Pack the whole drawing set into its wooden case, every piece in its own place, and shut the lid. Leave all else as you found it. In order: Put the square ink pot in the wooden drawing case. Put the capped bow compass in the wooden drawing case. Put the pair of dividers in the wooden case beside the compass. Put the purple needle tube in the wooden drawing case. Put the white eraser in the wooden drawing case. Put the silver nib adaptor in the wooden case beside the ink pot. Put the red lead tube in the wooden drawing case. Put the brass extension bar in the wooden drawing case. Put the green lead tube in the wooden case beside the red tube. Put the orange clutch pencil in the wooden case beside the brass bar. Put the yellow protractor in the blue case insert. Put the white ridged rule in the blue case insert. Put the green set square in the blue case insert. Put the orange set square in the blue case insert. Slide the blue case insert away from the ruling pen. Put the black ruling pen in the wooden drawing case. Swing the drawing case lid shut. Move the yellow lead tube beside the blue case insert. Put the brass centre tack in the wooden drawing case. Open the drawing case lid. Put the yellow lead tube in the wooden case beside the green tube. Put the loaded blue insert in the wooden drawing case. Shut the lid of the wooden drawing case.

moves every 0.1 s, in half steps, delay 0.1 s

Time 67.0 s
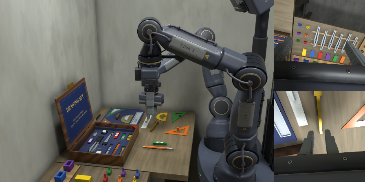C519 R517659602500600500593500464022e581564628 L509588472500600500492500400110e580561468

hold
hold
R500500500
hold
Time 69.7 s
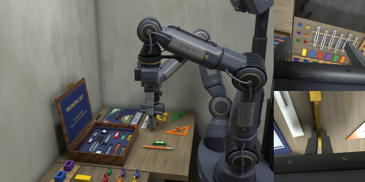C519 R516668602499600500593501464007e575566629 L509588472500600500492500400110e581561468

R487426477500498498500
R471436446500496500500
R453456416500494500500
R443480397500494500500e412522480
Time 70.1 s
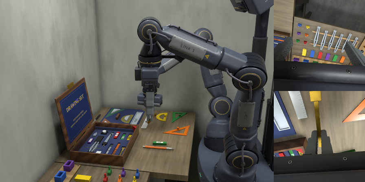C519 R511655592500600500594500466007e574565626 L509588472500600500492500400110e580561468

R435490387500494500500
R435498387500492500500
R437498386500492502500
R437500388500492502500
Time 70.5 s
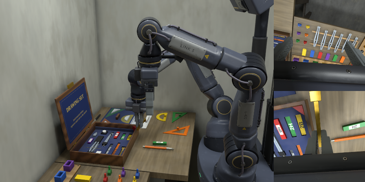C519 R497654569500600501596500471007e553572617 L509588472500600500492500400110e581561468

R436500390500492502500
R440502394500494500500
R443506399498494502500
R453520416
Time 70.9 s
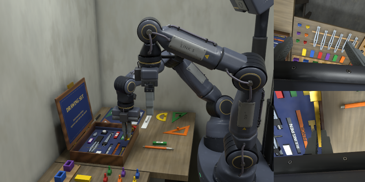C519 R484655546500600500597500476007e538581601 L509588472500600500492500400110e581561468

R460534432500496502500
R476542460
R489542483
R498532498
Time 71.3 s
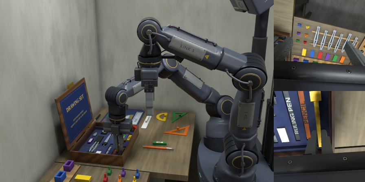C519 R478663536500600500597500477007e532588591 L509588472500600500492500400110e581561468

R502522502
R502510502
hold
hold
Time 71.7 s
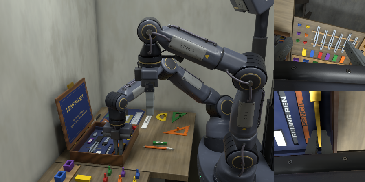C519 R478666536500600500597500477007e531589591 L509588472500600500492500400110e581561468

hold
R502500502
R502502502
R503506503
R503508503
R502508502
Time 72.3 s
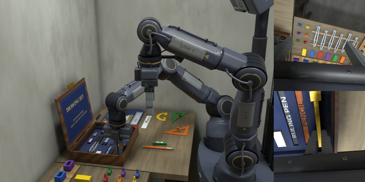C519 R478667536500600500597500477007e531589592 L509588472500600500492500400110e581561468

R502506502
hold
hold
hold
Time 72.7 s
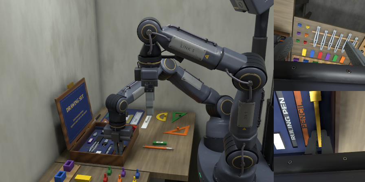C519 R478669536500600500597500477007e530590592 L509588472500600500492500400110e581561468

R502498500500500500510
R502498500500500500506
hold
hold
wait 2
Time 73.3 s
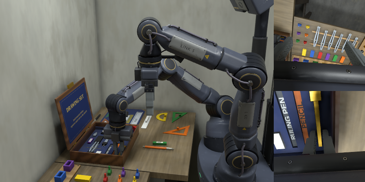C519 R478668536500600500597500477013e530590591 L509588472500600500492500400110e581561468

R502492502
R502480502
R502456500500504500500
R502432500500514500500
R505418503500524500500
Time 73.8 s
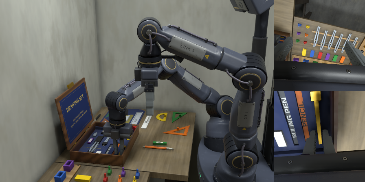C519 R478663536500600500597500475013e532587591 L509588472500600500492500400110e581561468

R514422509500534500500
R531442519500540500515
R551468528500546500500
R565486537500552500500e547456545
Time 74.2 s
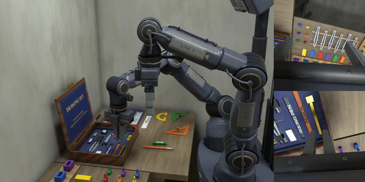C519 R482649539500600500588500452013e539579594 L509588472500600500492500400110e581561468

R575494541500558500500
R578498544498562500500
R584498547500570500500
R587498550500572500500
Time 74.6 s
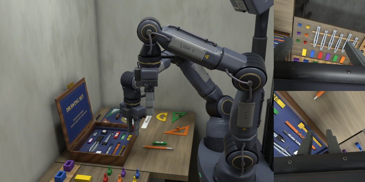C519 R498648547500600500559500420028e553570604 L509588472500600500492500400110e581561468

R592498549500572500500
R591500551500570500500
R586500548498560498500
R571508540498548498500
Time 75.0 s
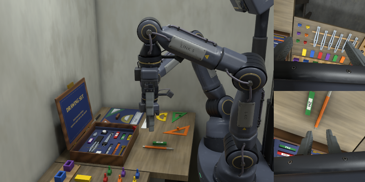C519 R516648557499600500513500401028e570562611 L509588472500600500492500400110e581561468

R555522531500538498500
R535538518500526500500
R516552510500514500500
R507552504500506500500
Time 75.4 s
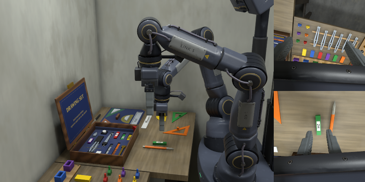C519 R525652562500600500490500400028e575561614 L509588472500600500492500400110e580561468

R504540501
R502520500
R500508500
hold
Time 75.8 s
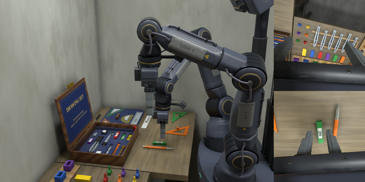C519 R526661563500600500487500401028e572562612 L509588472500600500492500400110e581561468

hold
hold
R500512500
R500526502
R500538502
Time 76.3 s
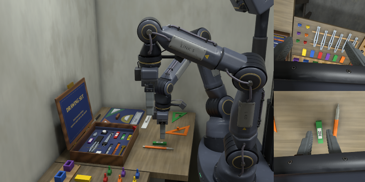C519 R526663563500600500488500401028e570562611 L509588472500600500492500400110e581561468

R500536502
R500526500
R502516500
hold
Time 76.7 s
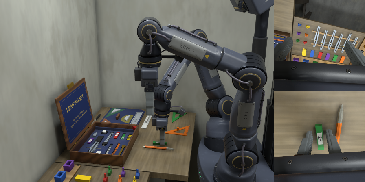C519 R525670563500600500487500401028e566563610 L509588472500600500492500400110e581561468

hold
hold
R502500500500500500480
hold
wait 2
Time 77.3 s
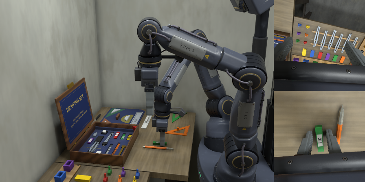C519 R525670563500600500487500401028e566563610 L509588472500600500492500400110e581561468

hold
hold
hold
R502498502500500500495
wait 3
R502486500
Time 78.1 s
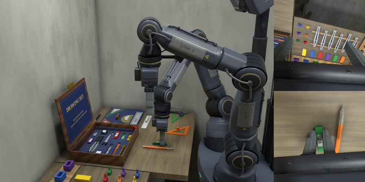C519 R525670563500600500487500401013e566563610 L509588472500600500492500400110e581561468

R500470500500498500500
R496446501500488500500
R488432506500478500500
R468436515500462500500
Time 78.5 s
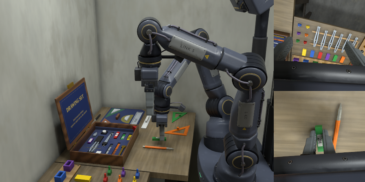C519 R524661563500600500495500400013e571562612 L509588472500600500492500400110e581561468

R447452525500446500500
R431474534500434500500
R429490535500428500500
R426498537500424500500
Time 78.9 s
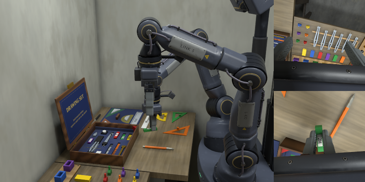C519 R511654569501600499538499407013e567564615 L509588472500600500492500400110e580561468

R424498536502422502500
R427500535500424502500
R425500534500426502500
R424504536500428500500
